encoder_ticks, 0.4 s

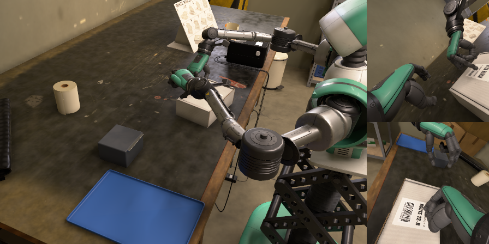R joints 96 24 -82 67 111 -74 -27, 561 -17 110, -27 -2 -96, 30 95 -10, 0, tips 21 44 80, 17 48 125, 6 44 74, -10 40 66, -22 38 60. L joints 99 68 -94 116 41 -22 51, 590 138 169, 49 -31 -82, -69 43 -58, 52, tips 15 -13 125, 24 -80 125, 6 -81 125, -10 -40 66, -21 -39 60. Torso joints 222. Base. Camera 117 1040 748, 36 -73 -59, -88 -48 5
3136,2322,1117,2806,3313,1203,1739,0,21,44,80,17,48,125,6,44,74,-10,40,66,-22,38,60,3176,2820,978,3372,2512,1801,2628,52,15,-13,125,24,-80,125,6,-81,125,-10,-40,66,-21,-39,60,222,0,0,2048

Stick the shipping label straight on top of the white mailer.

3123,2254,1118,2678,3310,1198,1673,0,21,44,81,17,47,125,6,44,74,-10,40,66,-22,38,60,3199,2819,951,3370,2503,1808,2644,52,15,-13,125,24,-81,125,6,-81,125,-10,-40,66,-21,-39,60,222,0,0,2048
